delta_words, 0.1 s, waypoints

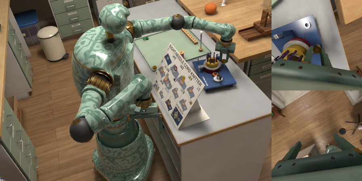R -74 958 776, -1 91 -42, -100 -1 -1, 110. L 408 1147 1449, -1 100 0, 92 1 -38, 25. Base. Camera 1241, -8 68 73, 99 12 0

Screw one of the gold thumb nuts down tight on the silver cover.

R right 1 up 1 away 1 L right 1 away 1 cw 25 close 13 B500500500
